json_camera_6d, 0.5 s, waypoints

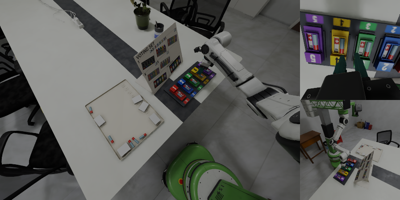R 355 -205 709, 2 39 92, -49 80 -33, 23. Base. Head -42 65. Camera 657, 0 -42 -91
{"arm": {"position": [0.355, -0.205, 0.709], "rotation": [0.871, 0.445, -0.209, -0.491, 0.804, -0.334], "gripper": 0.023}, "base": [0.000, 0.000, 0.000], "head": [-0.733, 1.136]}

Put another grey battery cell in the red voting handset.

{"arm": {"position": [0.240, -0.127, 0.674], "rotation": [1.000, -0.011, 0.010, 0.014, 0.935, -0.353], "gripper": 0.023}, "base": [0.000, 0.000, 0.000], "head": [-0.733, 1.134]}
